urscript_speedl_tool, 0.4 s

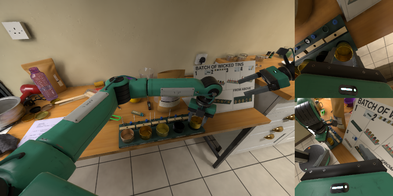R 447 284 443, -72 64 27, 35 0 94, 100. L 251 457 386, 0 100 0, 88 0 -48, 53. Base. Head 18 38. Camera 517, 0 62 79, 100 0 0

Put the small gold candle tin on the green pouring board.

speedl(in_tool([0.000, 0.000, 0.000, 0.00, 0.00, 0.00]), a=5) # right
rq_move(23) # right
speedl(in_tool([-0.002, -0.003, 0.003, 0.00, 0.00, 0.00]), a=5) # left
rq_move(140) # left
set_base([0.000, 0.000, 0.000])
set_head([0.00, 0.00])
